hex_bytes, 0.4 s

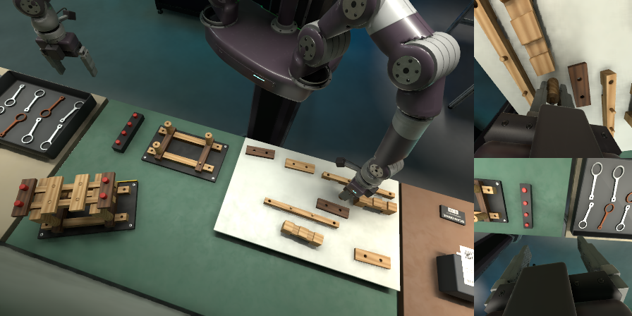R -489 594 628, 0 100 0, -100 0 4, 94. L 420 781 292, -1 100 1, -73 0 -68, 25. Base. Camera 819, 5 88 47, 100 -5 0

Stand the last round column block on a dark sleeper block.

8017FF80080080080000066E9166DE80381A800D20800800800
